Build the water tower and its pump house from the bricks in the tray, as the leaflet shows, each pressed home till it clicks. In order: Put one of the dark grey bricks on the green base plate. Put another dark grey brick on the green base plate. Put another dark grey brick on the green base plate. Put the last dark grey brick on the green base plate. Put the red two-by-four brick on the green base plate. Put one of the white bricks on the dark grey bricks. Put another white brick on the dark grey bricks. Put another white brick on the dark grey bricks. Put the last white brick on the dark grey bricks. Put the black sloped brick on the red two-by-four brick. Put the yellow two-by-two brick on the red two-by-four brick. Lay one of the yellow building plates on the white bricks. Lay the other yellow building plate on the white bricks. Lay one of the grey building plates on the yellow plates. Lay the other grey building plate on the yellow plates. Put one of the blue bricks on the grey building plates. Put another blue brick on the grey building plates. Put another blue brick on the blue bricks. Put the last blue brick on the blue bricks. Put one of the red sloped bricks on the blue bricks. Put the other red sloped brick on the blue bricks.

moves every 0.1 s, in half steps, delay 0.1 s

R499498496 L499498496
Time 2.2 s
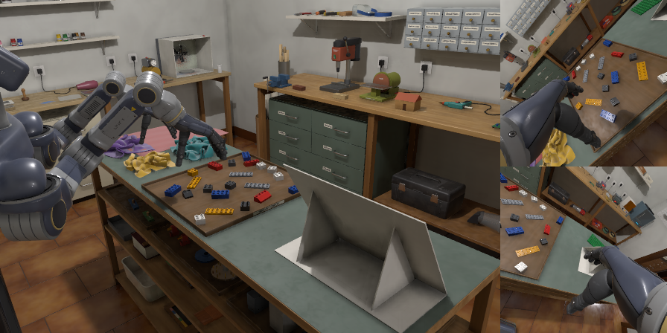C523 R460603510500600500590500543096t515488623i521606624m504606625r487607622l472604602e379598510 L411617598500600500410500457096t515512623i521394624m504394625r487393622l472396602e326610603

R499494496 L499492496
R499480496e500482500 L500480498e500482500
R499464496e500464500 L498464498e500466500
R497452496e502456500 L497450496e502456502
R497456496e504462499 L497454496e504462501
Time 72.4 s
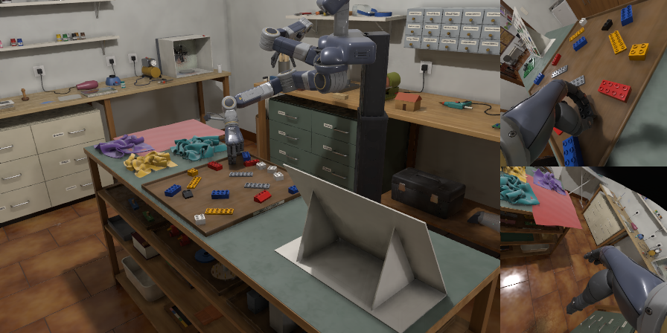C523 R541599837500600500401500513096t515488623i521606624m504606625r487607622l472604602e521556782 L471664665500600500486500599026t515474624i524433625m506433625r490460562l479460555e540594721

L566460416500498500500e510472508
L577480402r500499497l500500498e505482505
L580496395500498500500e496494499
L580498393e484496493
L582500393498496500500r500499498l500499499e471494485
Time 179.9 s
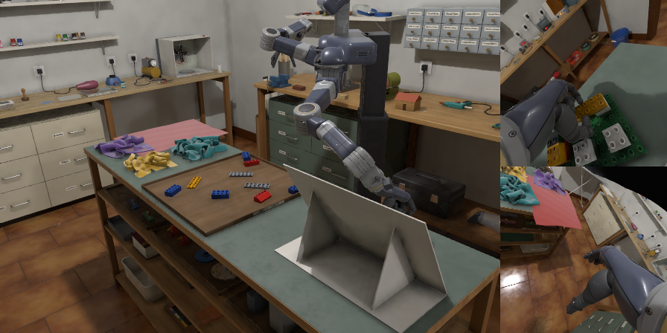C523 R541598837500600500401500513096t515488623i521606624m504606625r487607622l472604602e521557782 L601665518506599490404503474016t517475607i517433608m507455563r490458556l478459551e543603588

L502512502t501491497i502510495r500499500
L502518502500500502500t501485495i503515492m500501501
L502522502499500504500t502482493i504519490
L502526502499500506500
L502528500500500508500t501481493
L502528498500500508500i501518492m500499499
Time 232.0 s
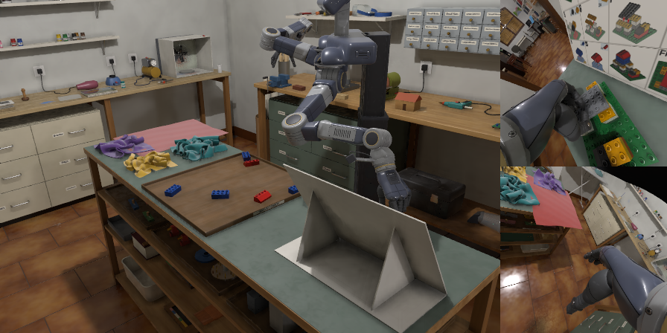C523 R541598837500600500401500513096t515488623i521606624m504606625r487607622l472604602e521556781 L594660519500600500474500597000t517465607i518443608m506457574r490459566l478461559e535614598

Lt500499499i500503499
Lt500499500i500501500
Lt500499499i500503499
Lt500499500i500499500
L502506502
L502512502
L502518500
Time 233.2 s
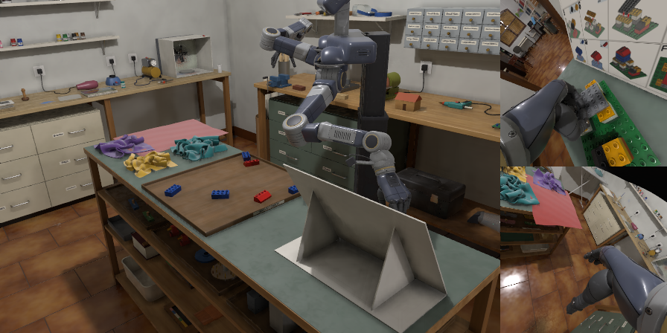C523 R541599838500600500401500513096t515488623i521606624m504606625r487607622l472604602e521556782 L594663519500600499474501596000t517460603i519445605m506456573r490459565l479461559e536616598

Lt501494499i501506499m500500497l501499497
Lm500500497r500500497
Lt501496499m500500497l500500498
L499526504504500501500t501497500i500504501m500500497r500500497l500500498
L499524504t501498500i500503501m500500497r500500497l500500498
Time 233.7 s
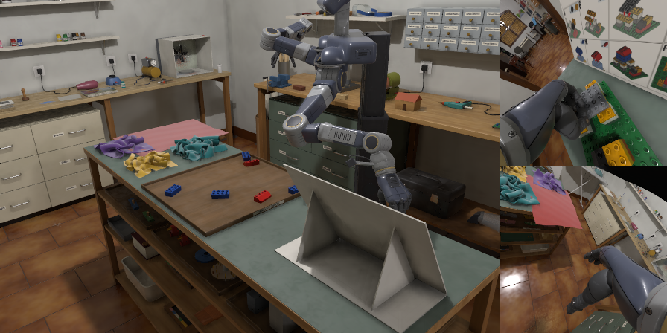C523 R541599838500600500401500513096t515488623i521606624m504606625r487607622l472604602e521556781 L594663518500600498473502596000t518458603i520447604m506456568r490459561l479460555e536616598

L500506502t501499500i500502501m500500497l500499498
L500490502t501499501m500500497r500499497l500499498
L494486501i500502501m500500497l500499498
L488488500t499503502i499497502m500500509r500501508l500502506
L490496502i499497502
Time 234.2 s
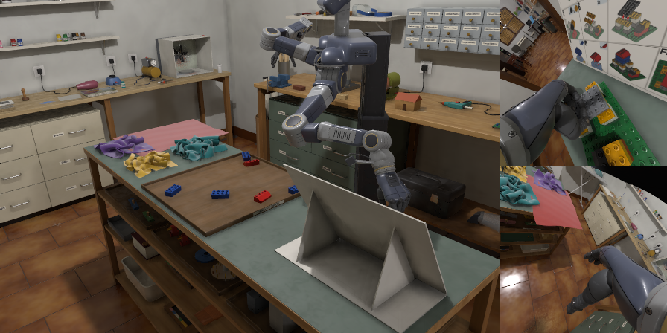C523 R541598837500600500401500513096t515488623i521606624m504606625r487607622l472604602e521556781 L593661518500600500474500596000t518459605i519447606m506457566r491459559l479460553e535615598

L498506502
L502516502t500502501m500500502
L504522501m500500501
L502526502e499506504
L502530502i499498502e499506504
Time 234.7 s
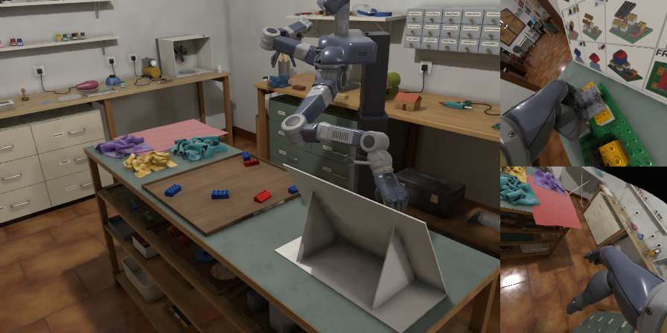C523 R541599838500600500401500513096t515488623i521606624m504606625r487607622l472604602e521556782 L592662518500600499474501596000t517462605i519445606m507457574r491460566l478461559e535616599

L502534502
L502536502i499498503
Lt500501503i499498504
Lt500501504i499497505
hold
Lt501502505i499497506
L500532502t500506505i498492506
L500514502t501507505i498491506
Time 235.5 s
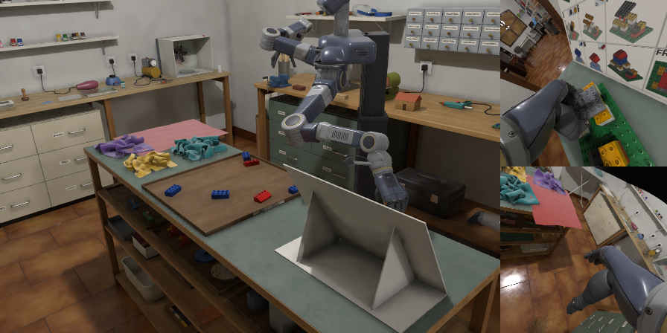C523 R541599838500600500401500513096t515488623i521606624m504606625r487607622l472604602e521556781 L592662518500600498473502596000t517461605i519445606m507457574r491460566l478461559e535616599

L502494502t501508505i498490506
L502478500t501509504i498490505
L502468500t500505502
L502460502t499499498i500502498
L503460504t499496497i501505497e495476493
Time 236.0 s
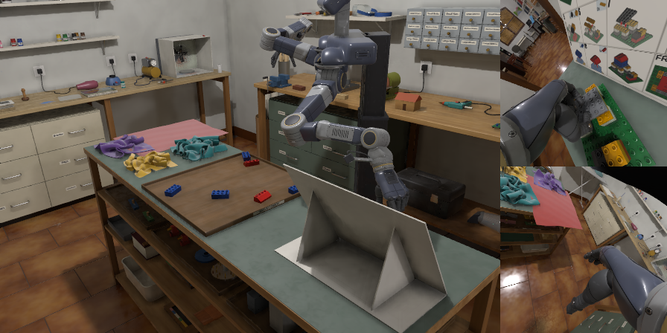C523 R541598837500600500401500513096t515488623i521606624m504606625r487607622l472604602e521556781 L592657518500600500474500596009t518470610i517435612m507457574r491460566l478461559e534613598

L503474504i501505497
hold
hold
L502500500
hold
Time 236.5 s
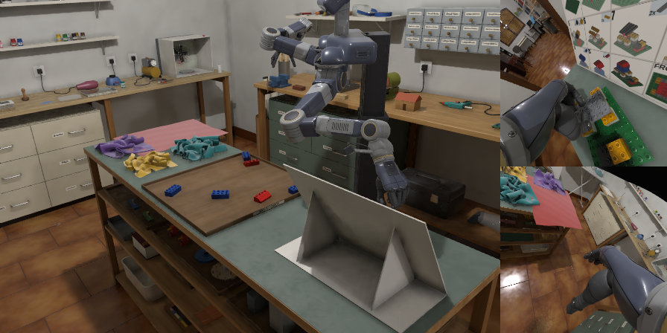C523 R541598837500600500401500513096t515488623i521606624m504606625r487607622l472604602e521556782 L592653518500600500474500596002t517465607i518440608m507457574r491460566l478461559e534611597

Lt500503503i499496506m499500504
Lt500516514i497482515m499495522
Lt500530518i502466517m498472544
Lt501540512i503462508m497449544
Lt500529504i507477501m499450527
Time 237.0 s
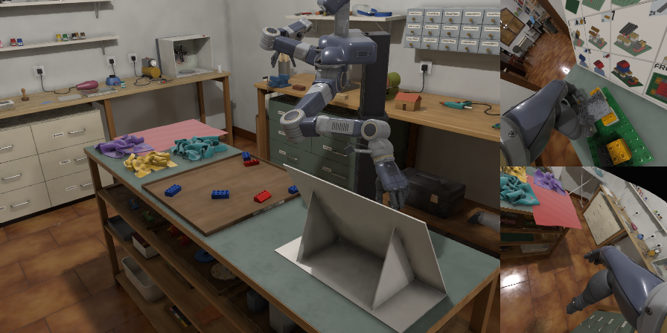C523 R541598837500600500401500513096t515488623i521606624m504606625r487607622l472604602e521556782 L592653518500600500474500596060t518494625i518406627m503432618r491460566l478461559e534611597

Lt498517499i506489498m503464507
Lt497507498i504496499m503481500
hold
hold
Lm500499500
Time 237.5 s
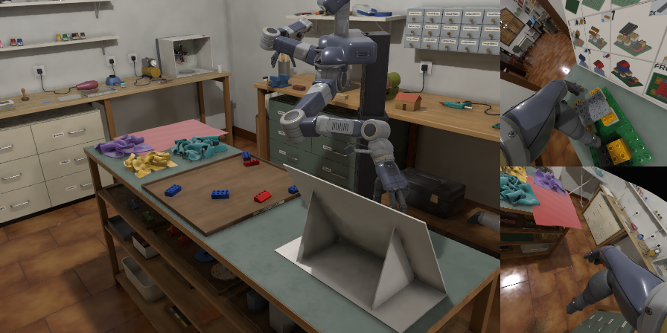C523 R541598837500600500401500513096t515488623i521606624m504606625r487607622l472604602e521556782 L592653518500600500474500596096t515512623i524395624m506394625r491460566l478461559e534611597

Lt500498501i500502501m500501500
L494498513500504500500t500489502i500512501m500509500
L481498530500508500500t500490502i500514501m500512500
L463500554500518500500i500510500m500512500
L447500575500528500500t500497500m500505500
L435500589500536500500t500498500m500503500e452522560
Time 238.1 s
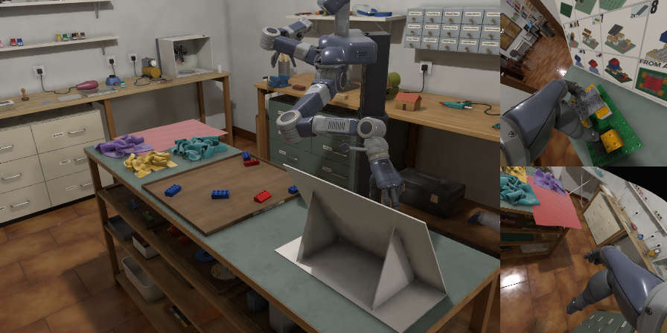C523 R541598837500600500401500513096t515488623i521606624m504606625r487607622l472604602e521556781 L586653527500600500483500599080t515502625i524408626m506406625r491460566l478461559e527614605

L431500598500542502500t500497500e455522563
L429500601500548502500t500501500m500501500e462524566
L427500601502550500500t500494500i500504500m500504500r500500499e468526569
L427500601502552500500t500498500i500499500m500501500r499500500e472524570
L428500603502552502500t500495500i500502500m500503500r500500499e477524572
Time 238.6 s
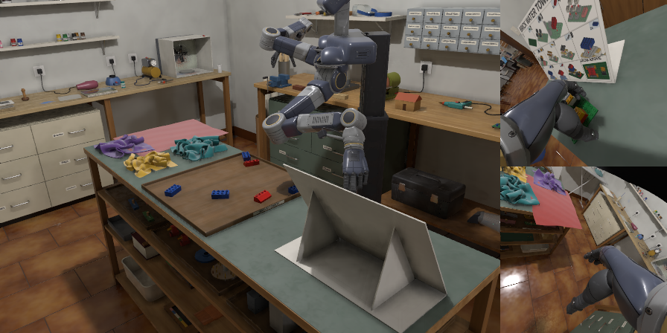C523 R541598837500600500401500513096t515488623i521606624m504606625r487607622l472604602e521556782 L567653553501600499525500597073t515498625i524410626m506409625r490460566l478461559e517621624

L427500601502552502500t500501500i500498500m500498500r500500501e481522575
L427502601502550502500e485518580
L427502601502548502500m500498500e486514588
L429502601502546502500e489510596
L436508591502540502500e494506599
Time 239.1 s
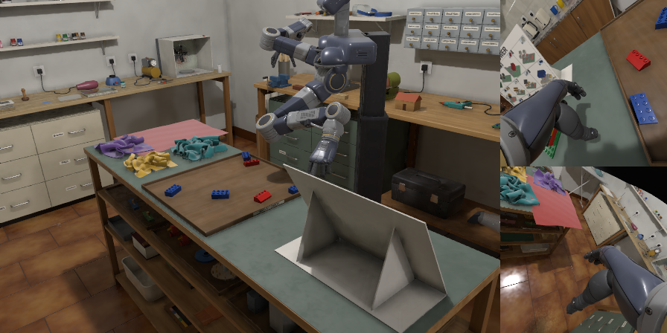C523 R541598837500600500401500513096t515488623i521606624m504606625r487607622l472604602e521556782 L546653581501600499566501575074t515498625i524409626m506408625r490460566l478461559e513626648

L445516577502532502500e500502596
L460522556502524502500e504498577
L477528531502514502500
L490524512502506500500
hold
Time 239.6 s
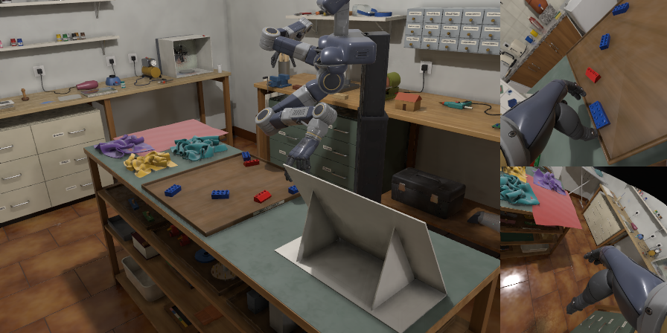C523 R541599837500600500401500513096t515488623i521606624m504606625r487607622l472604602e521556782 L535658596500600499581500559074t515498625i524409626m506408625r490460566l478461559e513626665

L502502500
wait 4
L502500498
hold
L502500498
hold
hold
L502524500500502502500
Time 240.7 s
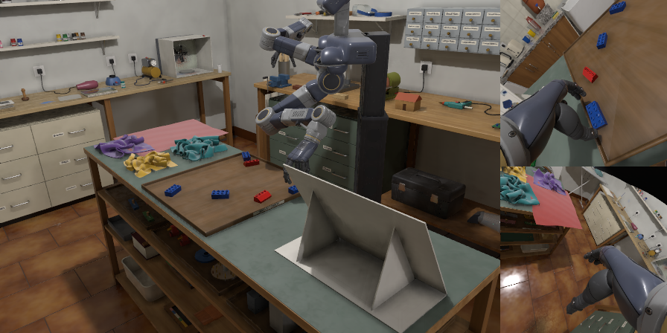C523 R541599837500600500401500513096t515488623i521606624m504606625r487607622l472604602e521556782 L535659596501600500581500558074t515498625i524409626m506408625r490460566l478461559e514626665

L504546499
L504548499
L502538500t500499500i500503500m500504500
L502522500t500498500i500504500m500505500
Li500504500m500505500
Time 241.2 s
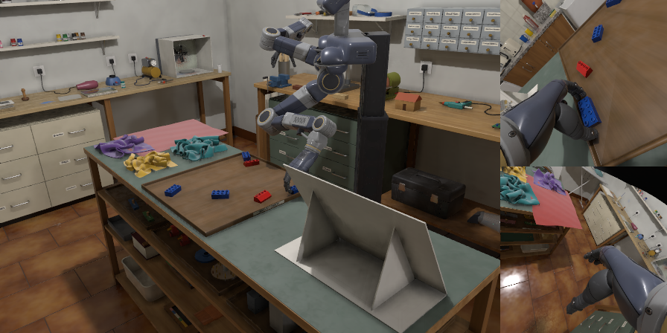C523 R541599837500600500401500513096t515488623i521606624m504606625r487607622l472604602e521556782 L535669596500600500582500557071t515497625i524411626m506411625r490460566l478461559e515628668

Lt500498500i500504500m500505500
Lt500498500i500504500m500505500
Li500504500m500505500
Lt500498500i500504500m500505500
Lt500498500i500504500m500505500
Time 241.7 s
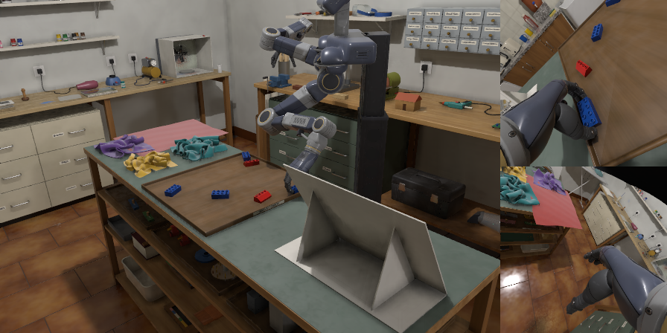C523 R541599837500600500401500513096t515488623i521606624m504606625r487607622l472604602e521556782 L535669596500600500582500557062t515495625i524417626m506418625r490460566l478461559e515628668

Lt500502500i500505500m501500500
Li500505500m500499500
Lt500496500i500502500m500503500r500500499
Lt501482499i499505499m499509498r500500498l501499498
Lt501471497i499510498m500513496r500500497
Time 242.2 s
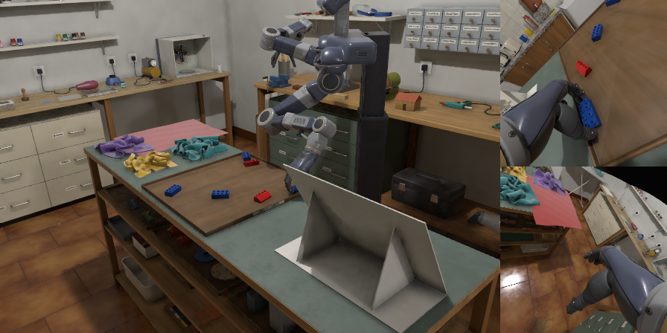C523 R541599837500600500401500513096t515488623i521606624m504606625r487607622l472604602e521556782 L535669596500600500582500557060t515495625i524420626m506420625r490460566l479461559e515628668

Lt502470496i499513498m500514496r500500497l501499497
L502496500t501470496i499516498m500516496r500500497
L502476500r500500497l500500498e493492493
L504450497500498500500r500500497l500500498e489490484
L512422486500488500500r500500497l500500498e485490466
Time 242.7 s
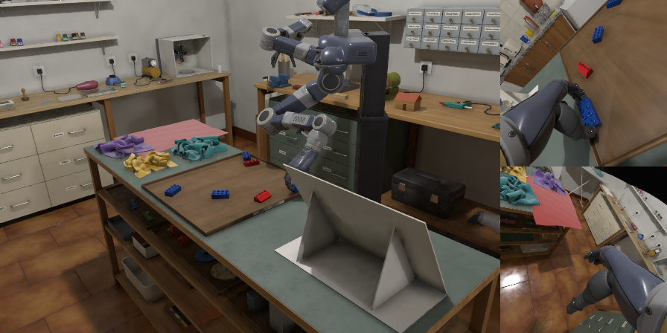C523 R541599837500600500401500513096t515488623i521606624m504606625r487607622l472604602e521556782 L535664596500600500582500558058t515493625i524420625m507421625r490460561l479460555e514627667

L523408471500476500500e483486442
L543422445502468502500r500499497l500499498e484486403
L564448421502462502500e494488379
L576474404500460500500e506486381
L580492397500458500500r499499499l500499499e513484394
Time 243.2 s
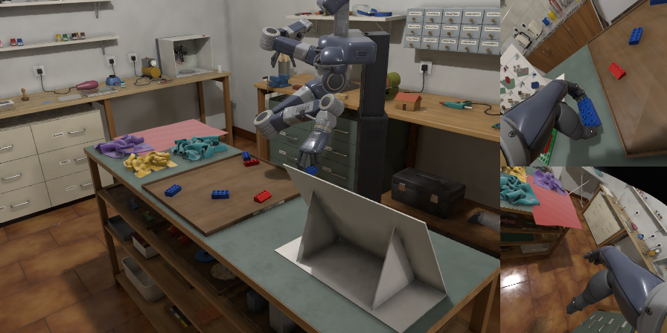C523 R541599837500600500401500513096t515488623i521606624m504606625r487607622l472604602e521556782 L548647580500600500561500580058t515493625i524421625m507421625r491459558l479459552e512623640

L580500397500456500500e519484407
L581500399500454500500e523482416
L579500402498454498500r500499499l500500499e525480428
L579500400498454498500e526480434
L579502400498454498500e533478435
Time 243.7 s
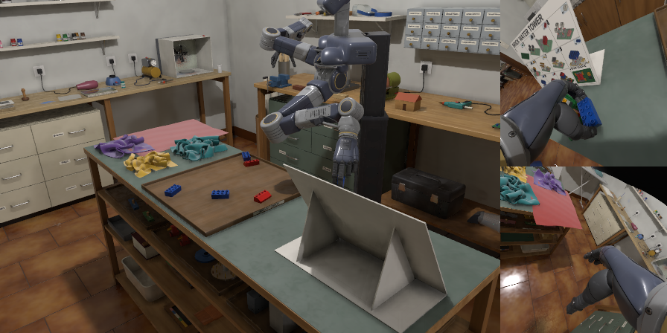C523 R541598837500600500401500513096t515488623i521606624m504606625r487607622l472604602e521556782 L569647553499600501522499597058t515493625i524421625m507421625r490458556l478458551e519618616

L578500398498456500500e535476436
L578500398498458500500e541476437
L577502400498460498500e546478442
L571504409498466498500e547480448
L562506419498472498500e547482457
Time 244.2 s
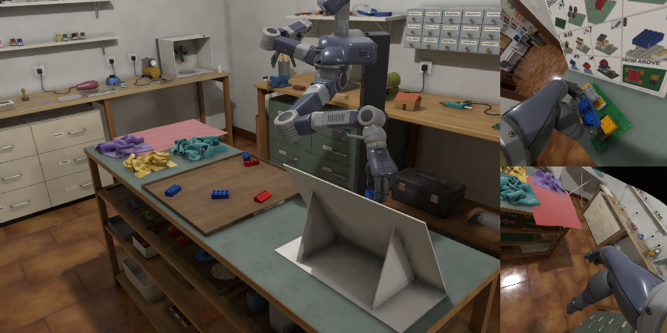C523 R541598837500600500401500513096t515488623i521606624m504606625r487607622l472604602e521556782 L590647526499600501485499599058t515493625i524421625m507421625r490458556l478458551e532611598

L545514439498480498500
L529520458498486500500
L512524479
L503522493
L500518500
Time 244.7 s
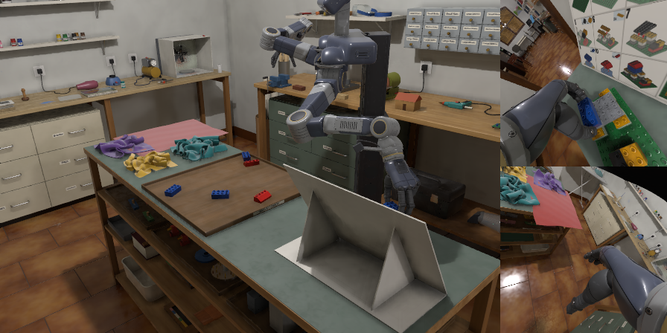C523 R541598837500600500401500513096t515488623i521606624m504606625r487607622l472604602e521556781 L598652516499600501474499596058t515493625i524421625m507421625r490458556l478458551e539611594

L500514502
L500508502
hold
hold
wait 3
L503498504
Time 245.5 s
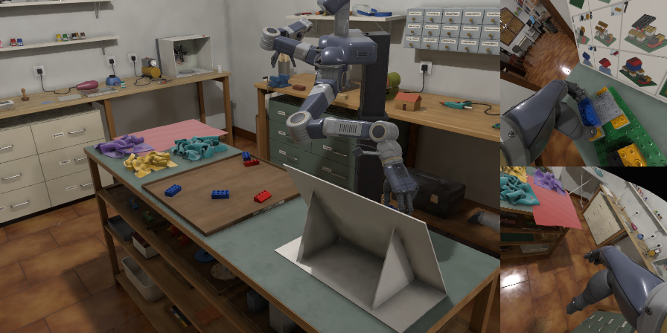C523 R541598837500600500401500513096t515488623i521606624m504606625r487607622l472604602e521556781 L598654516499600500474500596058t515493625i524421625m507421625r490458556l478458551e539612594

hold
hold
hold
L504504497500502500500
L505508495
L506510497500502500500
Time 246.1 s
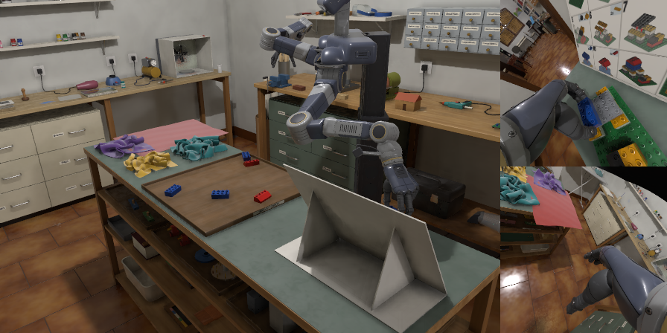C523 R541598837500600500401500513096t515488623i521606624m504606625r487607622l472604602e521556781 L598655516500600500475500597058t515493625i524421625m507421625r490458556l478458551e540612594

L504508499
L502508500
L500508502
L500508502
Lt503470496m499515497r500499499
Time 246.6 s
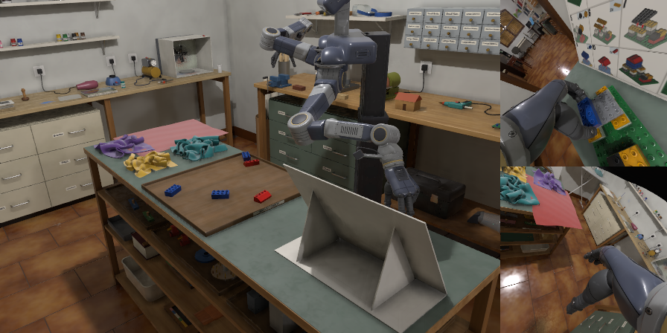C523 R541599837500600500401500513096t515488623i521606624m504606625r487607622l472604602e521556781 L598656516500600500475500597058t515494625i524421625m506421625r490458556l478458551e540613594

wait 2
L502512500506500501500t503465494i498517497m500517496
L502514498511500502500t503464494
L502518498509500502500
L502522500m499517496
L500526502498500500500
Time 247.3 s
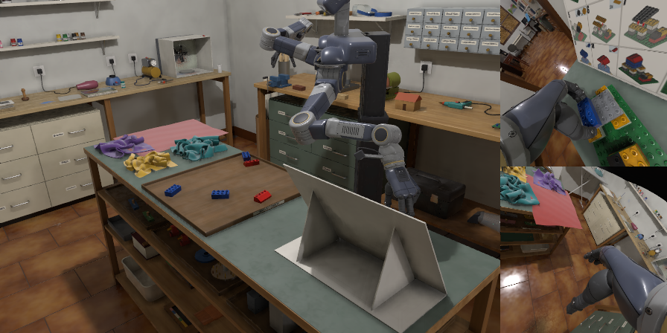C523 R541599838500600500401500513096t515488623i521606624m504606625r487607622l472604602e521556782 L598656515499600504475496597058t515494625i523422625m507422625r490457556l478458551e542612593

L499528504492500500500
L499528504491500498500
L501530504493500497500e486516515
hold
L500528502500500500500
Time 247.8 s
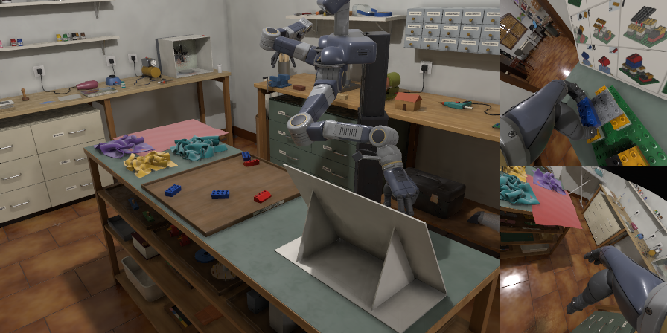C523 R541599838500600500401500513096t515488623i521606624m504606625r487607622l472604602e521556782 L598657516501600496475504597057t515494624i523421625m506422625r490457556l478458551e539614595

hold
hold
L500514502
L500502502t501473497i499512498m500513497
L502500502t500491500i500505500m500505499
Lt500501500i500499500m500499500
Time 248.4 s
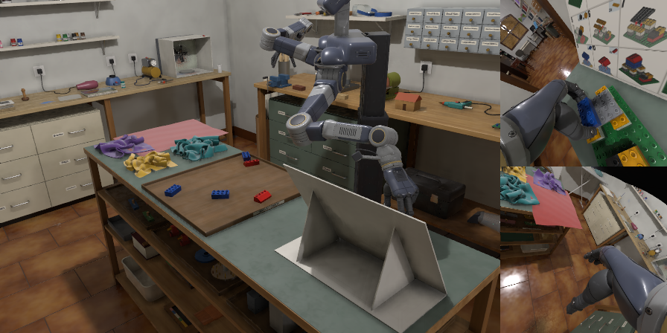C523 R541598837500600500401500513096t515488623i521606624m504606625r487607622l472604602e521556781 L598657516501600497475503597058t515494624i523421625m506421625r490457556l478458551e539614595

Lt500502500i500498500m500498500
Lt500503500i500497500m500497500
Lt500504500i500497500m500497500
Lt500504500i500491500m500490500r500502504l500501504
Lt500499500i500493500m500492500r500501503l500501503
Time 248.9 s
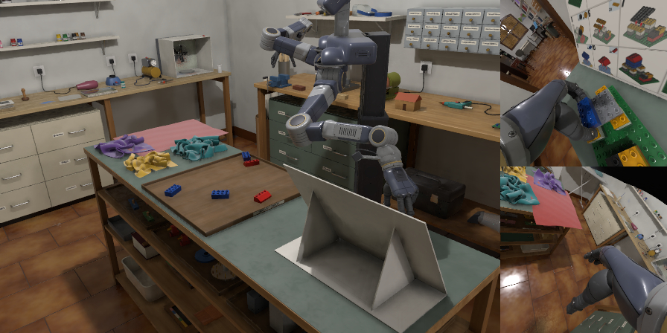C523 R541598837500600500401500513096t515488623i521606624m504606625r487607622l472604602e521556781 L598657516501600497475504597067t515499624i523417625m506417625r490457556l478458551e539614596

Lr500502507l501502506
Lt500497500r500501504l500500503
L500494502l500499503
L493476505500502500500r500500502l500500502
L480456512500506500500t500501500i500498500m500498500r500500502l500500502
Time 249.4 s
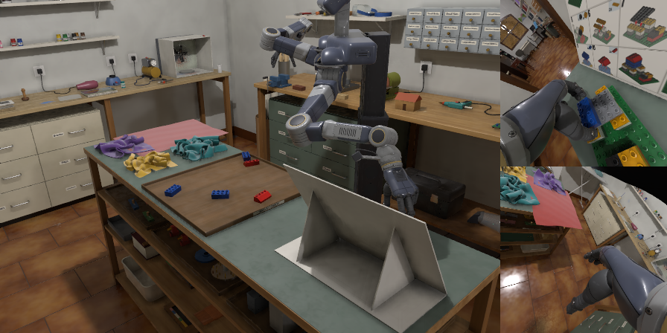C523 R541598837500600500401500513096t515488623i521606624m504606625r487607622l472604602e521556781 L598656516501600496475504597072t515497624i523411625m506410625r490460562l478459557e538614596

L447458532500516500500r500500502
L414470551500526500500r500500502l501500501e441500544
L394484563500536500500r500500502l501501501e436508559
L388494566500540500500e441514566
L388500566502542500500e448518571
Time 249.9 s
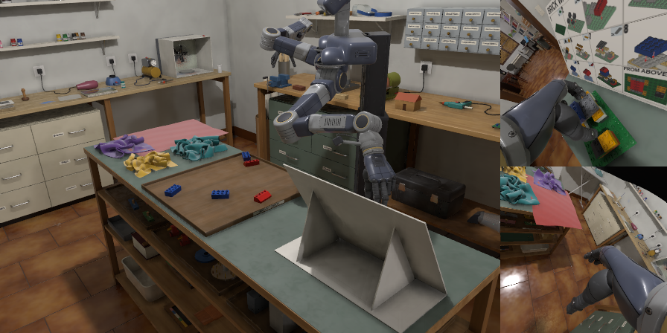C523 R541598837500600500401500513096t515488623i521606624m504606625r487607622l472604602e521556781 L577648527501600495498505600074t515498624i523409625m506408625r490460566l479460559e524615608

L386500566502546500500e456518571
L386502566502548500500e463518572
L386502566502548500500e467516571
L386502566502550502500e472512568
L386500566502552502500e478510567
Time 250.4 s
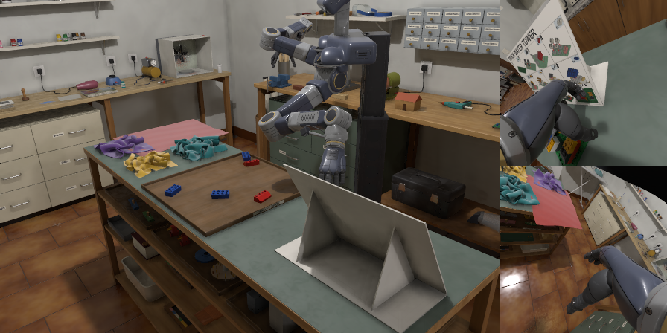C523 R541599837500600500401500513096t515488623i521606624m504606625r487607622l472604602e521556782 L546648545500600496540504592074t515498624i523409625m506408625r490460566l479461559e513619628

L386500566502552500500e484510566
L386502566502552500500e486508564
L386502564504552499500e488504557
L386500564504550499500e492502554
L386498564502550500500e493500552
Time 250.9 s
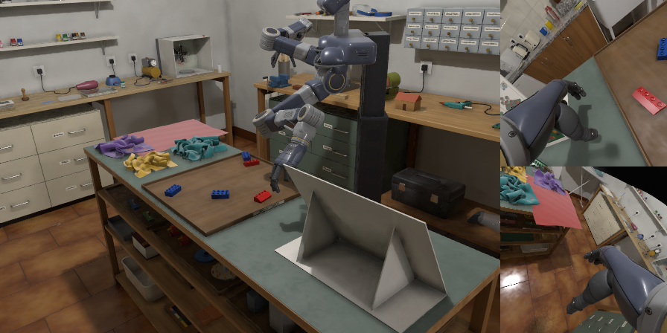C523 R541598837500600500401500513096t515488623i521606624m504606625r487607622l472604602e521556782 L514649563500600498578502562074t515498624i523409625m506408625r490460566l479461559e510621645

L386500566502550500500e495498548
L386500564502546500500e494496542
L388500564502544500500e493492538
L388502564502542502500e496492531
L391508561502540502500e497492525
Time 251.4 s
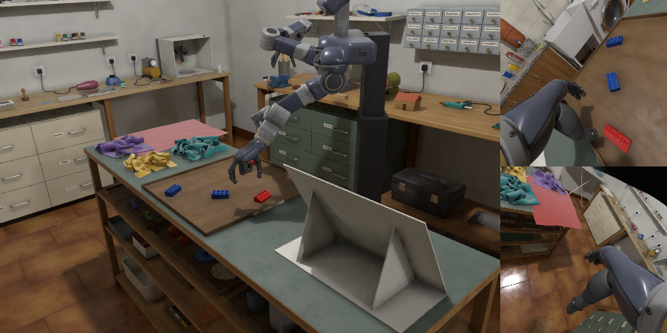C523 R541599837500600500401500513096t515488623i521606624m504606625r487607622l472604602e521556782 L483649581500600499597500523074t515498624i523409625m506408625r490460566l479461559e508620656

L412526551500534500500e501500518
L434542539500526500500e504508511
L463544521500516502500e507512505
L487538508500510502500
L498522500
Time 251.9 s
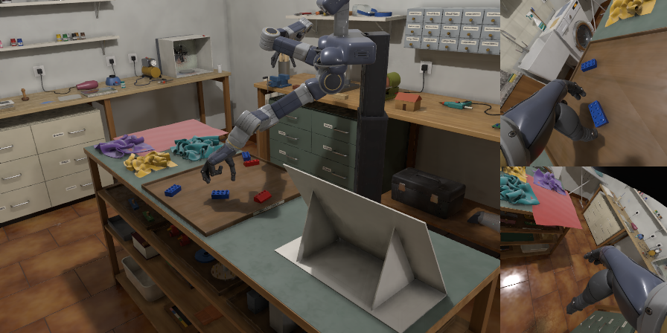C523 R541599837500600500401500513096t515488623i521606624m504606625r487607622l472604602e521556782 L464657592501600500600499498074t515498624i523409625m506408625r490460566l479461559e509622659

hold
hold
hold
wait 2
L504498497
hold
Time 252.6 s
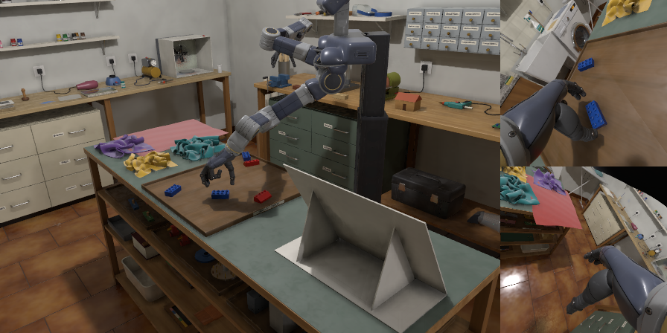C523 R541599837500600500401500513096t515488623i521606624m504606625r487607622l472604602e521556782 L463659591500600500600500497074t515498624i523409625m506408625r490460566l479461559e510622658

hold
hold
L502524500
L502546502
L502548502
